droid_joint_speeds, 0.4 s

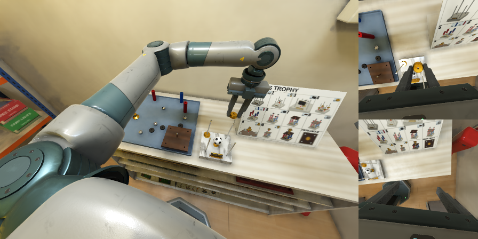R joints 118 59 -93 106 -70 106 -131, 527 -373 355, 0 0 -100, 0 -100 0, 128. L joints 93 15 -83 96 -87 97 -83, 579 -10 205, 0 0 -100, 27 -96 0, 37. Torso joints 681. Head 28 49. Camera 125 34 604, 58 31 -75, 47 -88 0

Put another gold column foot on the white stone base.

[0.00, 0.00, 0.00, 0.00, 0.00, 0.00, 0.00, 0.00, 0.00, -0.03, 0.00, -0.01, 0.00, 0.00, 0.02, 0.79, 0.000, 0.00, 0.00]
